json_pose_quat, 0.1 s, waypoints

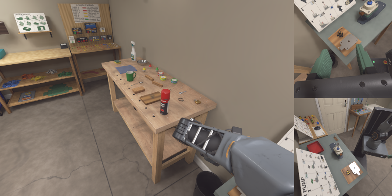R 385 0 296, 12 -85 -50, -99 -14 0, 52. Base. Head 17 34. Camera 26 192 728, 80 24 -55, 28 -96 0
{"arm": {"position": [0.385, 0.000, 0.296], "rotation": [0.327, 0.657, -0.567, 0.375], "gripper": 0.052}, "base": [0.000, 0.000, 0.000], "head": [0.288, 0.586]}

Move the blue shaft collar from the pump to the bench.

{"arm": {"position": [0.385, -0.001, 0.296], "rotation": [0.329, 0.654, -0.570, 0.373]}, "base": [0.000, 0.000, -0.143]}
